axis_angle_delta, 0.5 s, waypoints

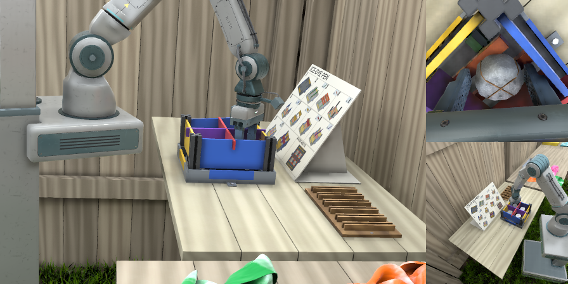R 413 -253 78, 1 0 -100, -86 -51 -1, 64. Base. Camera -481 -1554 544, 50 82 -28, 86 -50 8

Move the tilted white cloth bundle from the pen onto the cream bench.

position: 0.1 0.0 -0.1; rotation: -0.49 -0.65 0.59 0.1; gripper: 1.4
base: 0.0 0.0 0.0
